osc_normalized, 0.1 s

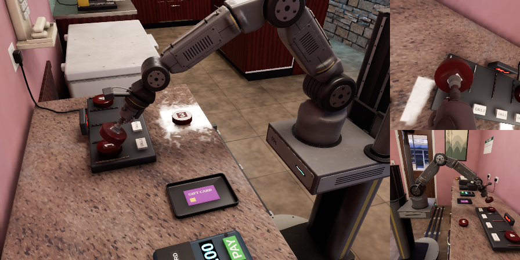R 703 -45 127, 61 -4 -79, 45 -80 39, 0. Base. Camera 710 707 618, -25 -79 -56, -95 30 1

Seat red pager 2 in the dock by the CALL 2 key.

[0.000, 0.000, 0.000, 0.000, 0.000, 0.000, 1.00, 0.004, -0.170, 0.000]
